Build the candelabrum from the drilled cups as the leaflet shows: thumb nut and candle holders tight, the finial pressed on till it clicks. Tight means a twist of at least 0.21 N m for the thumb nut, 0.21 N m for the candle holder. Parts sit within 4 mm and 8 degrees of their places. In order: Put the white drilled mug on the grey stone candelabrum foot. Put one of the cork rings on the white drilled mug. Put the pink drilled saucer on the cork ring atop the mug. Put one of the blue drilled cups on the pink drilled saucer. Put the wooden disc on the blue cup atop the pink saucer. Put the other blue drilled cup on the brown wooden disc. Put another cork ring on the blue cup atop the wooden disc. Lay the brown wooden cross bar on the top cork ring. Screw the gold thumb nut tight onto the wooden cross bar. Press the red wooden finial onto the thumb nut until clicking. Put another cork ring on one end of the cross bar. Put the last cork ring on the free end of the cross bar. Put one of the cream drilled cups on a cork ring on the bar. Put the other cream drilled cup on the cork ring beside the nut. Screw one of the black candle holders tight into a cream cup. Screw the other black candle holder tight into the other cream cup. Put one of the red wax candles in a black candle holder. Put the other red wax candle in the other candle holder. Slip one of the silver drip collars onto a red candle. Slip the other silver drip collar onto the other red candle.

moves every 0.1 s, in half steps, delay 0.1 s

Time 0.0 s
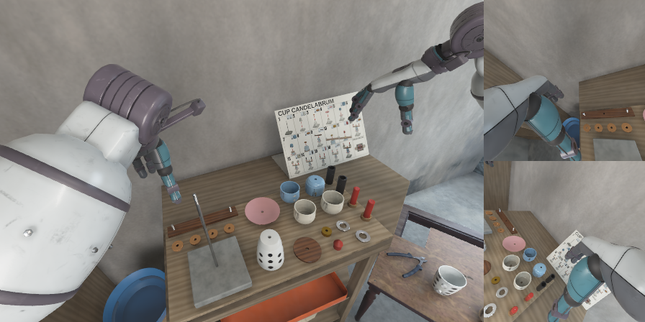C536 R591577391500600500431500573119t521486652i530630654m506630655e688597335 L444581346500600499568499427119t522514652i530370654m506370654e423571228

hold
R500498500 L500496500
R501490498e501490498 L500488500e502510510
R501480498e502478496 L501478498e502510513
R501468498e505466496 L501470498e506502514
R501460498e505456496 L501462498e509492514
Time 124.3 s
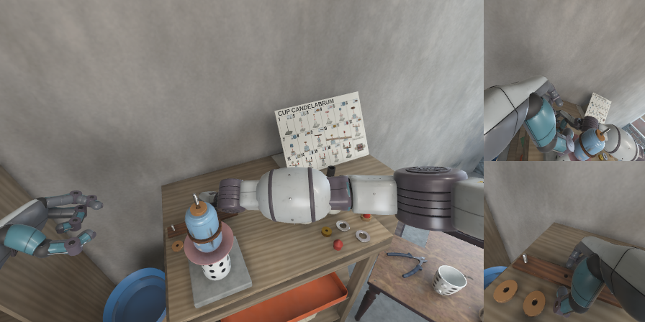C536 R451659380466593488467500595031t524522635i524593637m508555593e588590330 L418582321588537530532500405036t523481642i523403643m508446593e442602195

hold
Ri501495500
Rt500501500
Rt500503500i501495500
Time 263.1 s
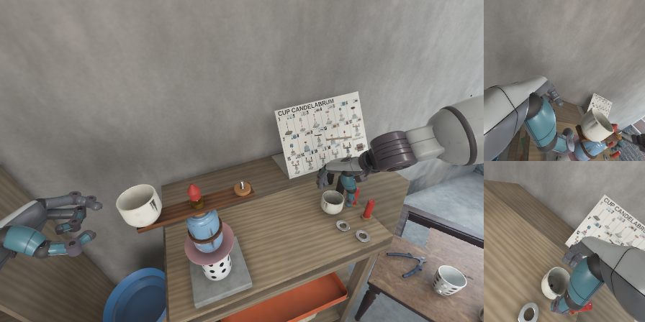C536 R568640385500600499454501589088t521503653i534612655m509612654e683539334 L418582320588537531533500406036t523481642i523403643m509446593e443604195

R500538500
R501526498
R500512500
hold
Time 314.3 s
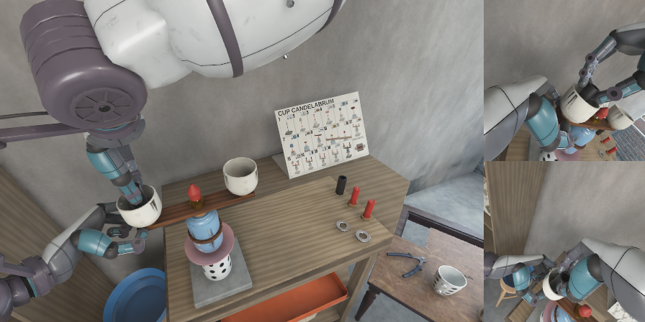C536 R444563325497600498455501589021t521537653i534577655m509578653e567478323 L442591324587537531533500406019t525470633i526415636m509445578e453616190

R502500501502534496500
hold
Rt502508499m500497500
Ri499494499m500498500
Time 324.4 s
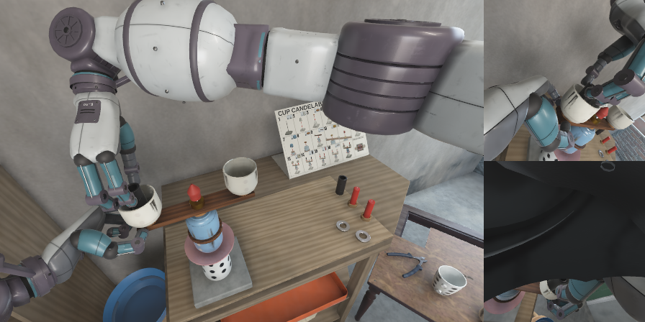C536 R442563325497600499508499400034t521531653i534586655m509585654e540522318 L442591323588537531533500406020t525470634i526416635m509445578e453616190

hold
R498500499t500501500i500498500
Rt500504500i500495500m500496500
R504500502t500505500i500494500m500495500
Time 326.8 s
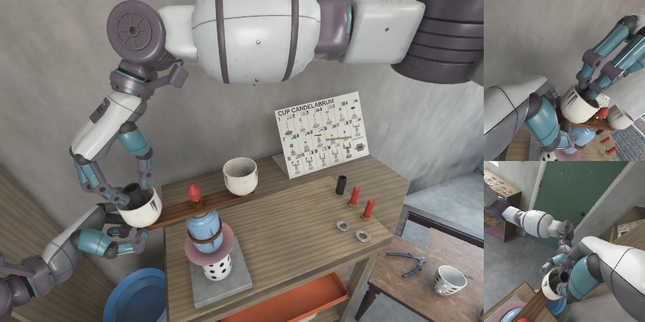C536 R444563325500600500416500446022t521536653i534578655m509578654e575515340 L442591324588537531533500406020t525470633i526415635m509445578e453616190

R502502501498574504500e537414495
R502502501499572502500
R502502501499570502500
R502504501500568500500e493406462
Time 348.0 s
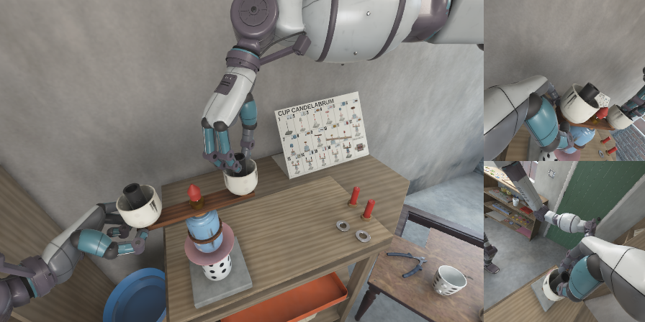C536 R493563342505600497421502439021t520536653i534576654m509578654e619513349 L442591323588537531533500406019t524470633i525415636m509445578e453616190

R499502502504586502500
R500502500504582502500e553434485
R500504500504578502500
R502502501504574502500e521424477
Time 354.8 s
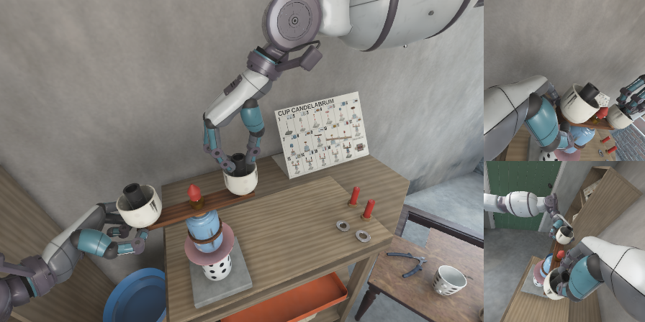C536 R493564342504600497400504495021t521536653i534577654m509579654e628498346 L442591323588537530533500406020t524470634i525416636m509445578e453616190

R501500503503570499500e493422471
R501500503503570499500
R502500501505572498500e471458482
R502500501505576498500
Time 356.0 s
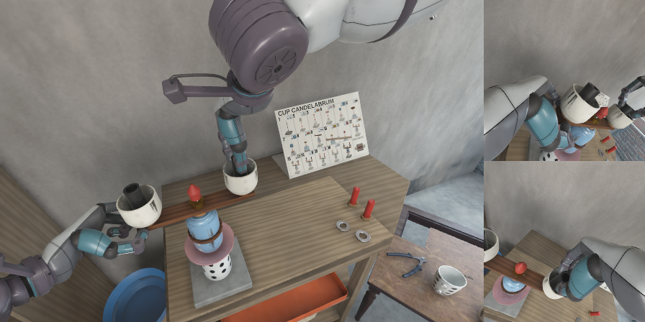C536 R493564342502600497476504597021t522536653i535577655m509579654e607472334 L442591323588537530533500405020t525470634i525416636m509445578e453616190

R499500502t500504499i499498500m500499500
R499498502501498498500t499500500i499500500m500501500
R499498502i500501500
R499498502500492500500t500499500m500501500
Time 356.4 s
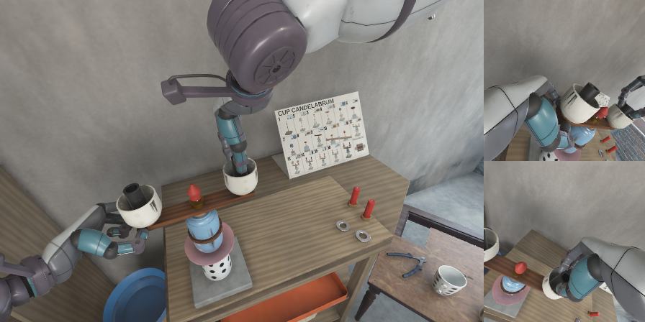C536 R493564342503600497475503597024t522534654i534578655m509580654e606472334 L442591323588537530533500405020t525470634i525416636m509445578e453616190

R499500502497458501500i500501500m500501500e543514514
R499500502496420503500t500499500i500502500m500502500
R501500503496406503500t500496500i500506500m500505500e591548533
R503498504495410504500t500496499i500506500
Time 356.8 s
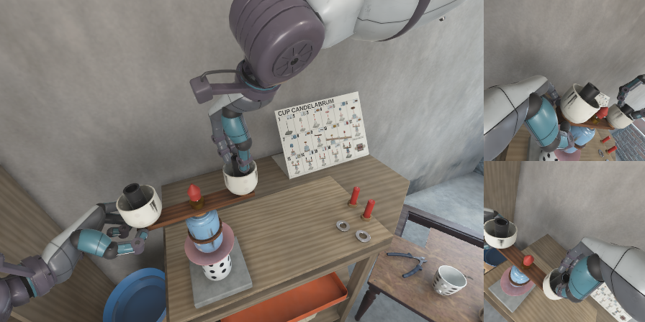C536 R493564342504600497443504582027t522533654i534580655m509581654e614475336 L442591323588537530533500406020t525470634i525416636m509445578e452616190

R499498502495416504500e565548523
R498500499495422504500t500499500
R496498498495428504500t500501500
R499500502495430504500i499500500
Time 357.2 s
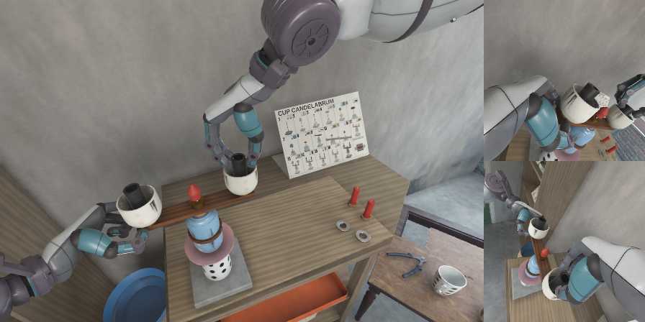C536 R493563342504600498408504538035t522530653i534585655m509585654e626484341 L442591324588537530533500406020t524470634i525416636m509445578e453616190

R499502502496430503500
R497500501496430503500
R498500499495428502500e484570521
R498500499495422502500
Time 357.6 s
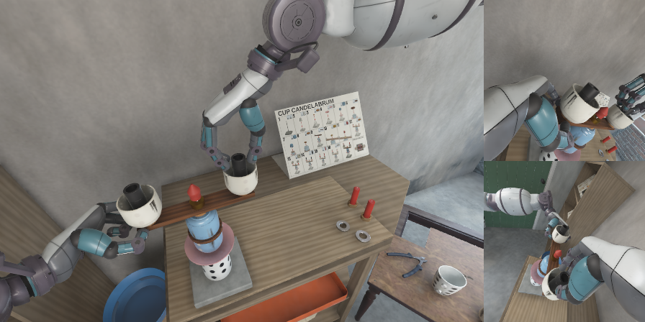C536 R493563342504600498401503490034t522531653i533585655m509585654e629498346 L442591324588537530533500406020t524470634i525416636m509445578e453616190

R498500499495418502500e453566516
R497500501495410502500
R497500501495400502500e411552505
R496504498495394502500
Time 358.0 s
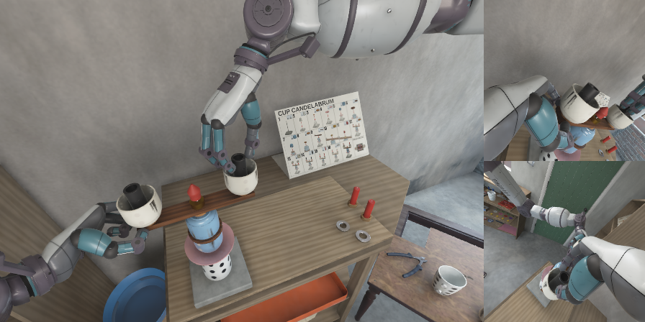C536 R493563343503600498423501436034t522531653i533585655m509585654e621511349 L442591324588538530533500405020t524470634i525416636m509445578e452616190

R496500498495392502500e381528489
R496502498496390500500
R496498498496390498500e374506473
R496502495496416498500
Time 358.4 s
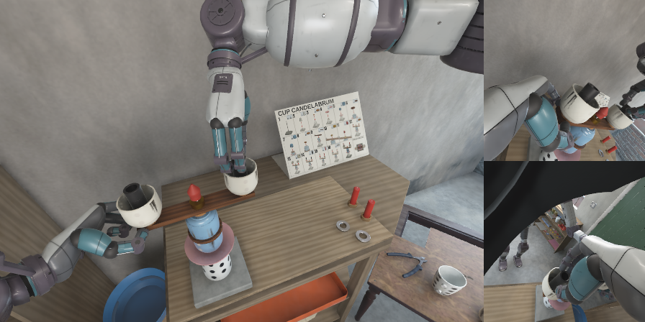C536 R493563343501600497489497401034t522531653i533585655m509585654e600518348 L442591324588537530533500405020t524470634i525416636m509445578e453616190

R495498497499458497500
R500498500
hold
hold
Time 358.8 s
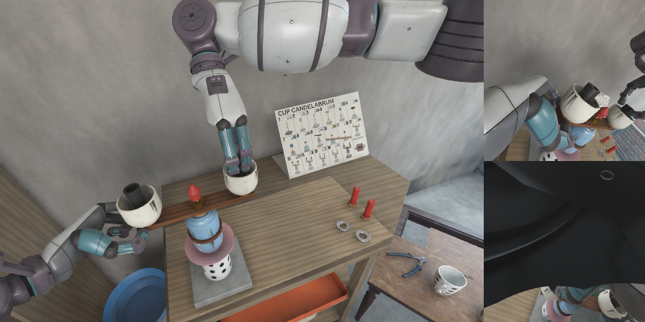C536 R493563342503600497517496401034t522531653i533585655m509585654e587519345 L442591324588537530533500405020t524470634i525416636m509445578e452616190

hold
hold
R498500499
hold
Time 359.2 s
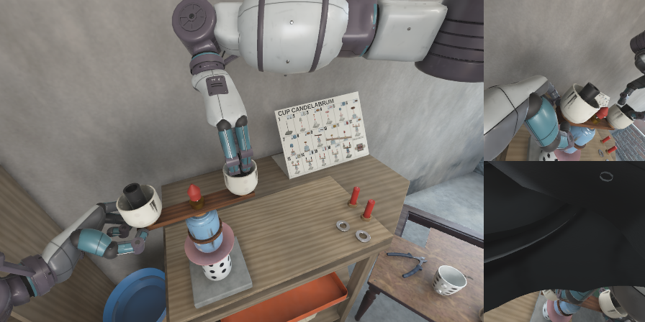C536 R492563342503600497516496401034t522531653i533585655m509585654e587519345 L442591324588537530533500405020t524470634i525416636m509445578e452616190

hold
Ri500499500
Rt500503500i500496500m500497500
R501502498t500504500i500495500m500496500
Rt500504500i500494500m500496500
R502500501500502500500t500504500i500494500m500496500
Rt500499500i500497500m500496500
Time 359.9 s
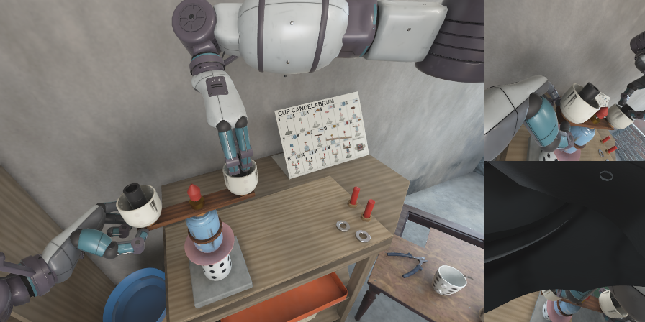C536 R492563342503600497516496401027t522534653i533580655m509581654e587519345 L442591324588537530533500405020t524470634i525416636m509445578e452616190

R502500501i500500499m500496500
Ri500500499m500496500
R500502500500506500500m500496500
R499500502503534499500t500502500i500498500m500500499e532494508
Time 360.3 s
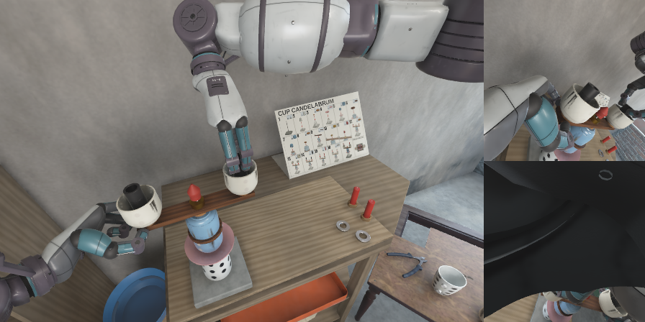C536 R493563342503600497515496401025t522533653i534580654m509577654e588519345 L442591323588537530533500406020t524470634i525416636m509445578e452616190

R501500503503562499500t500506499i500496499m500499499
R504498502503580499500t500505499i500497499e587490519
R504502502502586501500t500505499
R500500500502588501500t501505499i499497499m500497499e599482514
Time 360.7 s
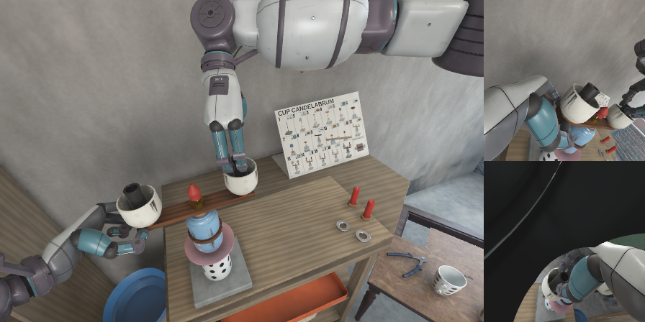C536 R493563342504600498480499402022t521535653i534578654m509577654e598518348 L442591324588537530533500406020t524470634i525416636m509445578e453616190

R500500500502588501500t502506499
R502498501502588501500t502507499e596468503
R502500501502588501500i499496500m500496499
R501500498503586504500e574448492
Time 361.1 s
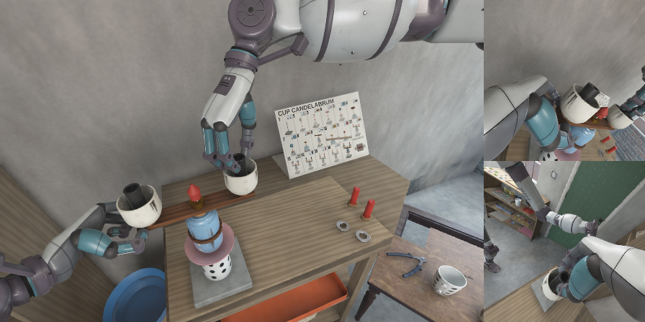C536 R493564342505600498427502432022t521535653i534578654m509577654e616513349 L442591324588537530533500405020t524470634i525416636m509445578e453616190

R501500498504582502500t502507498i499495499
R501500498504578502500t502508498e546428481
R501502498502576501500
R501500498504574502500
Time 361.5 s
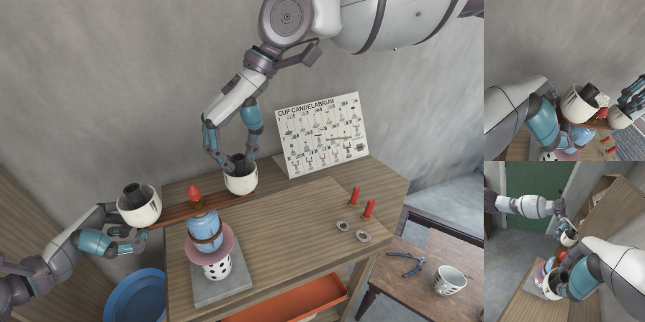C536 R493564342504600497402504483021t521535653i533578654m509576654e627501347 L442591324588537530533500405020t524470634i525416636m509445578e453616190

R501500498504570500500e496422473
R499500497503570499500
R499502497503572499500e476450481
R499502497504574497500e468468488
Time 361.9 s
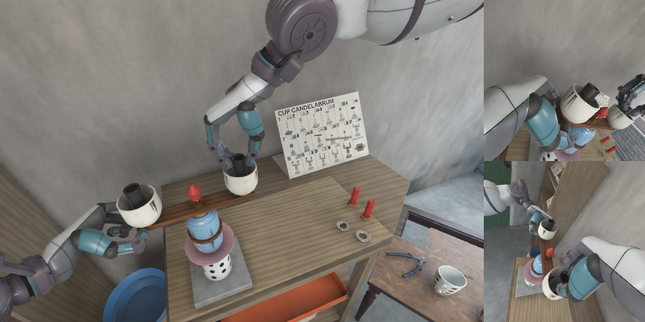C536 R493564342503600496406504533021t521535653i533578654m509576654e628486342 L442591324588537530533500405020t524470634i525416636m509445578e452616190

R499502497505578498500
R499502497505584496500
R497500496505586496500e418456475
R496500498505586496500e406454468
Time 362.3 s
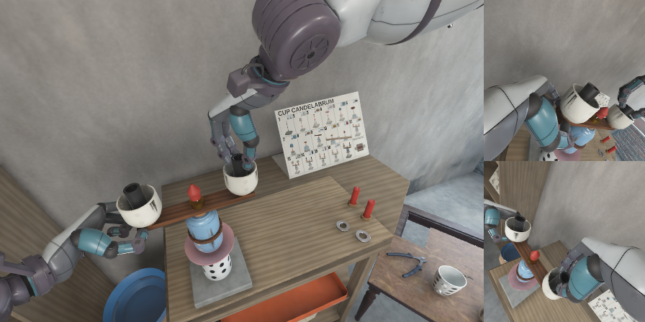C536 R493564342502600496437505577021t521535653i533578654m509576654e620480339 L442591324588537530533500405020t524470633i525416636m509445578e453616190

R496500498506564497500
hold
hold
hold
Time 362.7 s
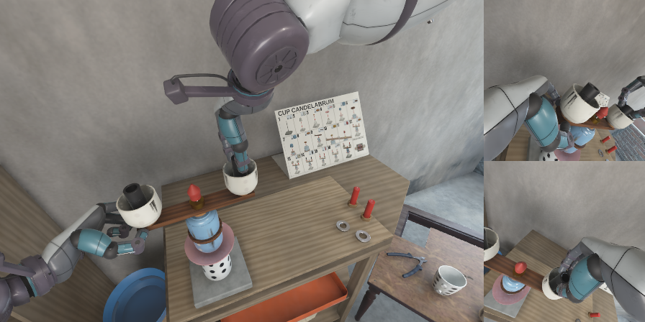C536 R493564342503600497475503597021t520535653i533577654m509576654e607474335 L442591323588537530533500405020t524470634i525416636m509445578e453616190

R496500500t503508498i500498499
R494498499t501503499i500499499m500499499
Rt499500500i500501500m500501500
R496498500500492500500t500499500
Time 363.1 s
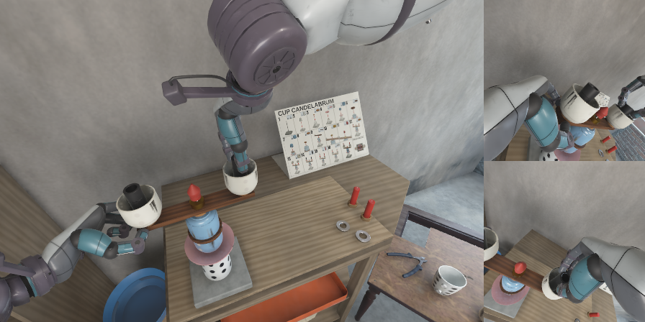C536 R493564342503600497475503597022t520535653i534578654m509576654e607474335 L442591323588537530533500405020t524470634i525416636m509445578e453616190

R496498500497458501500m500501500
R498500499496422503500t501499500i500501500e578538528
R504500502495406504500t501499500i500502500m500501500
R504500502495408504500t500496500i500505500m500504500e582552528
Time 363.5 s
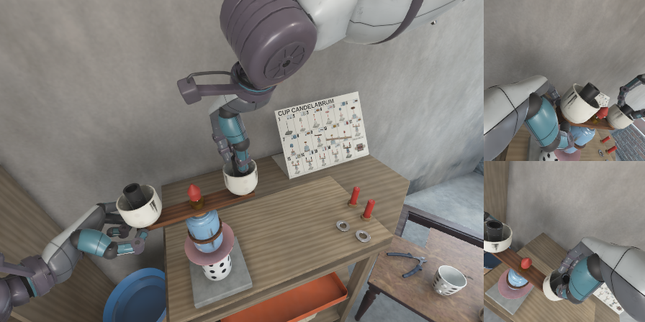C536 R492563342504600497450504587026t520532653i533578654m509579654e614477338 L442591323588537530533500405020t524470634i525416636m509445578e453616190

R501498503495414504500t500496500m500505500
R497500501496422503500t500498500i500504500m500505500
R498500499496426503500t501501500e530556520
R499500502495428504500m500502500
